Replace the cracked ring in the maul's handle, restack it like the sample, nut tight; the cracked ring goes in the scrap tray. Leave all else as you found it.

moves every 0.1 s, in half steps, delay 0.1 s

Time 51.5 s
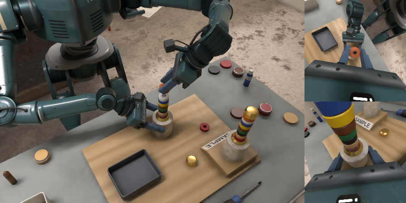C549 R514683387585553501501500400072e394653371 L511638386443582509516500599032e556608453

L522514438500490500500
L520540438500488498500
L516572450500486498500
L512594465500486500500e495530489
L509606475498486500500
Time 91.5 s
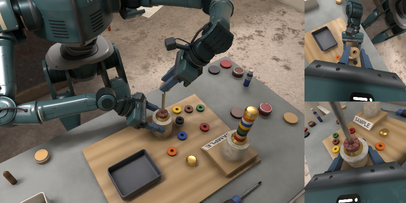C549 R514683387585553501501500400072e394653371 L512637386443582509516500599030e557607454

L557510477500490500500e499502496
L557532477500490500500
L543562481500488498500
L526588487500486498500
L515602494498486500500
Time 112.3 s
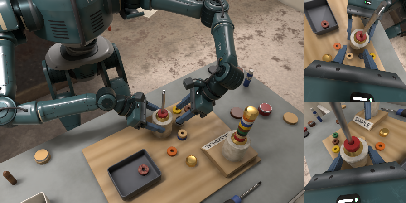C549 R514683387585553501501500400072e394653371 L526670382443582502504500600050e557618455

L514564486500478500500e499518504
L505550491
L501532496
L498516498
hold
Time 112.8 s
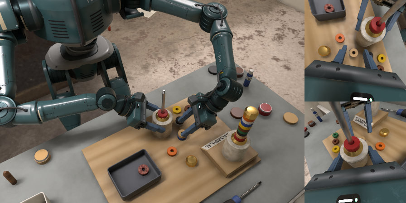C549 R514683387585553501501500400072e394653371 L528684379443582495491500600050e557623456

hold
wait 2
L500506500500498500496
L500512500
L500522502
L500528500
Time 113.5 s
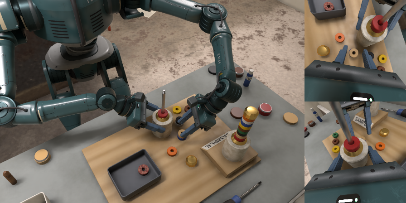C549 R514683387585553501501500400072e394653371 L528685379443582495490500599046e557624456

L500526500
L500518500
L500508500
hold
L500500500500500498460
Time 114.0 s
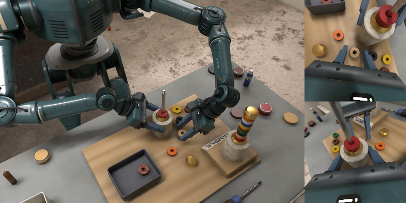C549 R514683387585553501501500400072e394653371 L528690379443582495490500599046e556627455

L500500500500500498460
L500500500500500500460
L500500500500500500467
hold
hold
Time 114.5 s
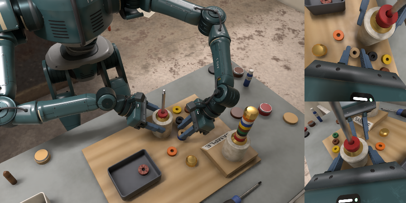C549 R514683387585553501501500400072e394653371 L528690379443582495490500600030e556627455

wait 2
L500490500
L500476500
L500454500
L498434502500502502500
L496416501500506502500
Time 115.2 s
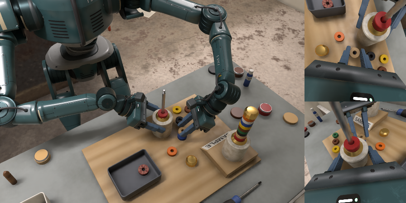C549 R514683387585553501501500400072e394653371 L528687379443582495490500599030e557624456

L494406503500510500500
L494400503500512500500
Re500500500 L494400503500514500500e497456492
L491402505500514500500e496458487
L489402505500512500500e494462485
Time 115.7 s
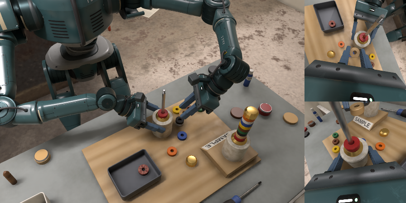C549 R514683387585553501501500400072e394653371 L527662380443582498498500600030e558615456

L485408508502512500500e492462485
L474416511500514502500e492462487
L458444517500512500500e496476498
L445470521500510500500
L447492521500510502500
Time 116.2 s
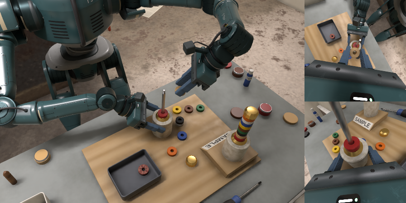C549 R514683387585553501501500400072e394653371 L520637383444582506511500599030e556605453

L453506518500508502500
L470516510
L487518504
L498512502
hold
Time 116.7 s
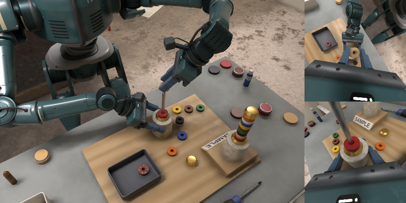C549 R514683387585553501501500400072e394653371 L511639387443582509516500599030e557606454

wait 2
L500502500
L500506500
L498510500
L500512500
L500510500
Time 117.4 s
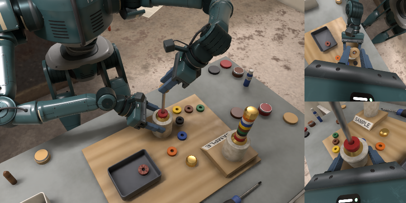C549 R514683387585553501501500400072e394653371 L510640387443582509516500599030e557607455

L500510500
L500510500
L500510500
L500510500
L500508500
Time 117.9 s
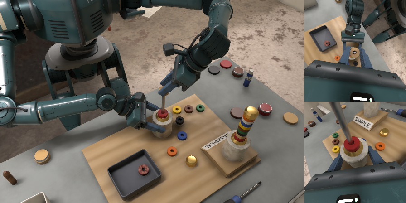C549 R514683387585553501501500400072e394653371 L510643387443582509516500599030e557608455

L500506500
hold
hold
hold
L500510500
L500522500
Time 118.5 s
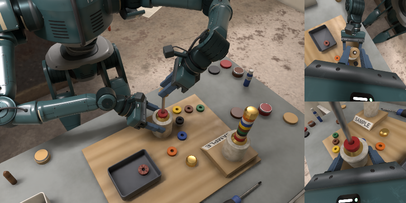C549 R514683387585553501501500400072e394653371 L510644387443582509516500599030e557609455

L500542500
L500556500
L500568500
L500570500e502520500
L500560500
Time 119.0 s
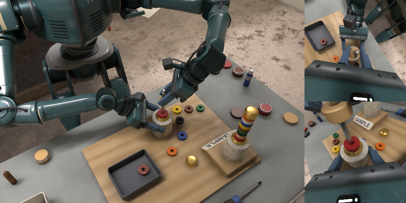C549 R514683387585553501501500400072e394653371 L510656387443582509516500599030e557614455

L500542500
L500526500
L500514500
L500506500
L500502500500500498516
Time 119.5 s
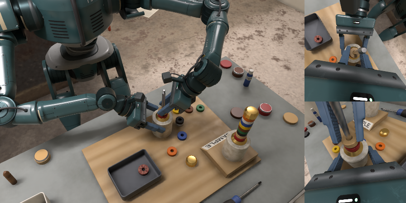C549 R514683387585553501501500400072e394653371 L510667387443582509516500599030e557617455

hold
hold
hold
hold
hold
L506490499500500502504
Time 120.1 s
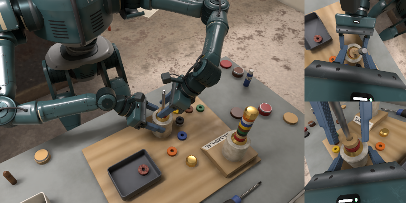C549 R514683387585553501501500400072e394653371 L510667387444582509516500599046e557617455

L512478498
L533472494500500500500
L551474494
L554492501500494500500
L549516510500486500500
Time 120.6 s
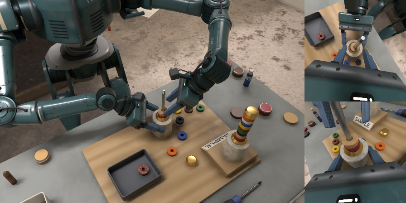C549 R514683387585553501501500400072e394653371 L517662386444582509516500599050e558616456

L539548523500478500500
L528570534500472500500
L520578535500472500500
L513572526500478500500e509514543
L504554515500488500500
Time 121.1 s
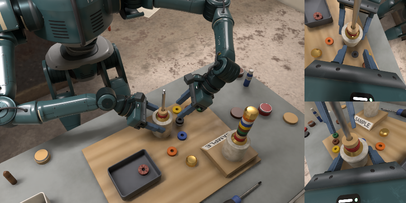C549 R514683387585553501501500400072e394653371 L527675392443582497496500600050e561620468

L499534504
L498518502
hold
hold
hold
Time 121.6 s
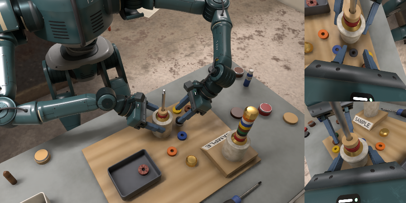C549 R514683387585553501501500400072e394653371 L527684394443582494490500600050e561622471

L500506500500500498496
L500512498
L498522500
L500528500
L500526500
L500518500
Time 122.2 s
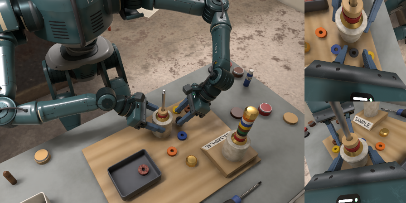C549 R514683387585553501501500400072e394653371 L527688394443582494490500600046e561624470

hold
L500502500
L500500500500500500460
L500500500500500500460
L500500500500500500460
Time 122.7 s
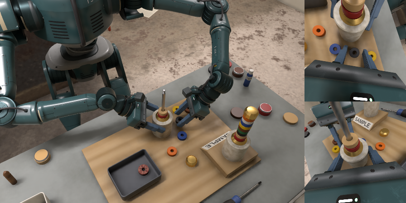C549 R514683387585553501501500400072e394653371 L527691394443582494490500600044e561625469

L500500500500500500465
hold
hold
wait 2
L500490500
L500476500
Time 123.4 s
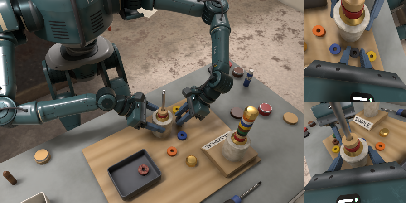C549 R514683387585553501501500400072e394653371 L527691394443582494490500600029e561625469

L500454498
L498434498
L496414499500506502500
L496406499502512502500
L494400499502512500500e500464488
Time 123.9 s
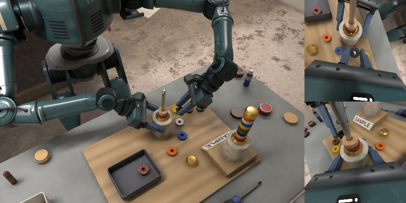C549 R514683387585553501501500400072e394653371 L526676394443582495492500600029e562620471

L492402499500512500500e498464488
L492402497500514500500e496464485
L492404497500514500500
L487408494500512500500
L475416491500512500500
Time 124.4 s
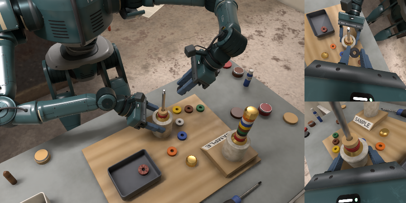C549 R514683387585553501501500400072e394653371 L524647393443582503505500600029e561611467

L460444481502512500500
L447470475502512500500
L447492473500510500500
L456506478498506502500
L473516487
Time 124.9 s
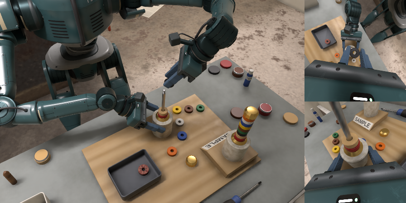C549 R514683387585553501501500400072e394653371 L513636388444582509516500599029e557606456

L489518495
L498514500500500500500
L500506500
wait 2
L500502500
L500506500
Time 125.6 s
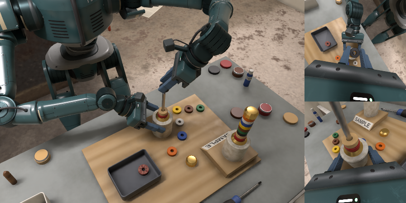C549 R514683387585553501501500400072e394653371 L510639387443582509516500599029e557607454

L500508500
L500510500
L500510500e500496500
L500510500
L500510500
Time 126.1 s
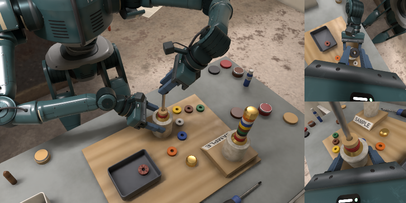C549 R514683387585553501501500400072e394653371 L510642387443582509516500599029e557608454

L500510500
L500510500
L500510500
hold
L500504500
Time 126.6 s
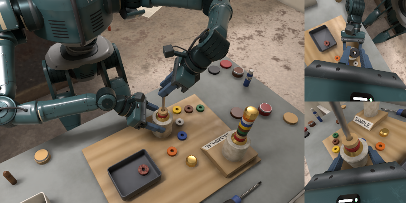C549 R514683387585553501501500400072e394653371 L510644387443582509516500599029e557608455

hold
hold
hold
L500512500
L500528500
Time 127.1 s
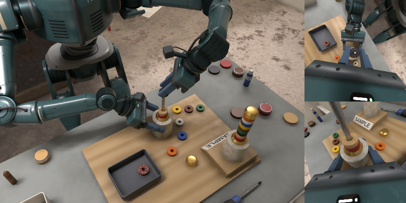C549 R514683387585553501501500400072e394653371 L510645387443582509516500599029e557609455

L500554500
L500572500
L500570500
L500556500
L500538500
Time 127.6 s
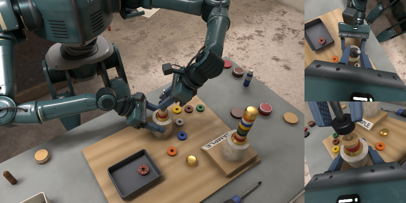C549 R514683387585553501501500400072e394653371 L510659387443582509516500599029e557615455

L500520500
L500508500
L500502500500500500517
hold
hold
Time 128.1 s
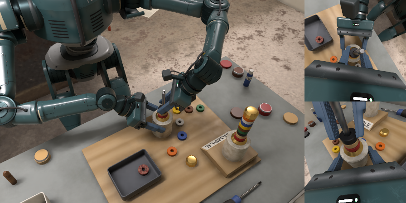C549 R514683387585553501501500400072e394653371 L510664387443582509516500599035e557617455

hold
hold
hold
L504490501500500500504
L512480498
L533472494
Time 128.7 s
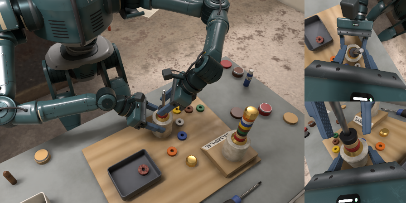C549 R514683387585553501501500400072e394653371 L511663387443582509516500599050e557617455

L551472494e502482500
L562486504500498500500
L566506518500494500500
L566530539500488498500
L562546552500484498500
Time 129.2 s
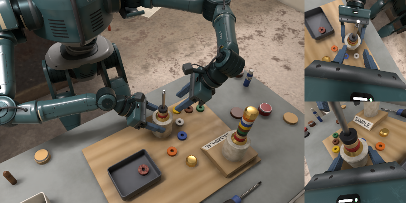C549 R514683387585553501501500400072e394652371 L524660388443582508514500599050e559615459

L561554558500484500500
L561554558500484500500
L561556560502484500500
L559556558500484500500
L548556548500486500500
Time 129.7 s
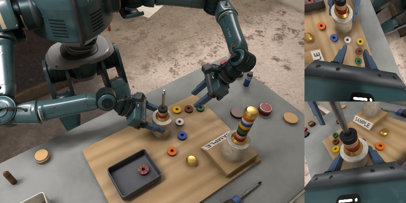C549 R514683387585553501501500400072e394652371 L541673403443582499499500600050e562619477

L536556537500488500500
L518544520
L505532509
L498516500
hold
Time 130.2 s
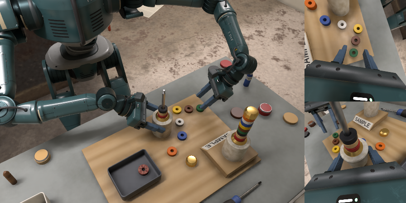C549 R514683387585553501501500400072e394653371 L549687411443582494490500600050e563622485

hold
L500504500500500498496
L500512500
L498522500
L498528498
L500526500
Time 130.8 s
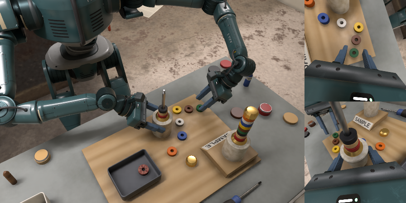C549 R514683387585553501501500400072e394653371 L548689411444582494490500600046e562623484

L502518500
L500508500
hold
hold
L500500500500500500460
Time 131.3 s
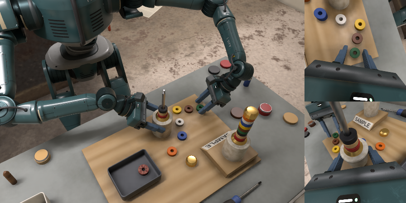C549 R514683387585553501501500400072e394653371 L548693411443582494490500600046e562624483

L500500500500500500460
L500500500500500500460
L500500500500500500466
hold
hold
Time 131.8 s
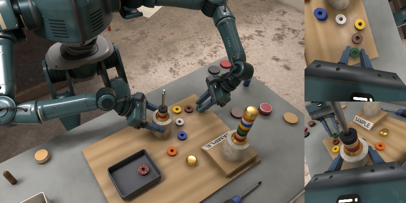C549 R514683387585553501501500400072e394652371 L548693411444582494490500600030e562624483

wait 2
L500488500
L498470500
L495446495e503478504
L487424488500502502500
L472410482502508502500
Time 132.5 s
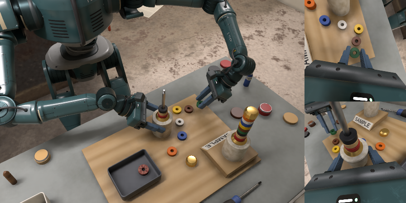C549 R514683387585553501501500400072e394653371 L547685410444582494491500600030e563622484

L457406474502510500500
L451408470500512500500
L452408468500512500500
L452408468500512502500
L450408467500512502500e494468455
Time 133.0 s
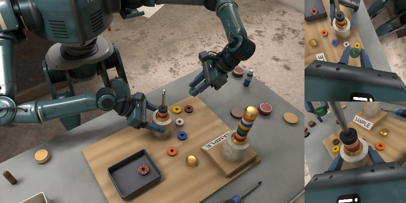C549 R514683387585553501501500400072e394653371 L536659403443582501501500600030e563616479

L449410469500512500500
L448412465500512500500
L437430460500510500500
L429452455500510500500
L433478457500510500500
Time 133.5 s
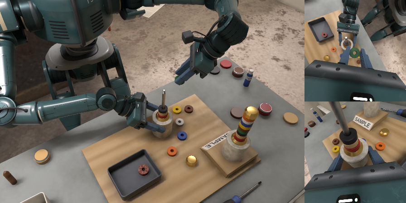C549 R514683387585553501501500400072e394653371 L520638393444582507512499599030e560608465

L444500463500508502500
L467516478
L487522490
L496514498
hold
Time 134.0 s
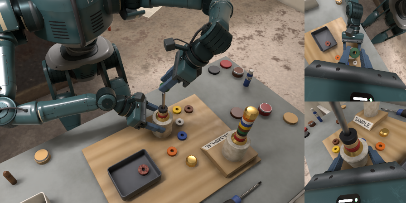C549 R514683387585553501501500400072e394653371 L511639387443582510516499599030e557607454

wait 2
L500502500
L500506500
L500510502
L500512500
L500510500
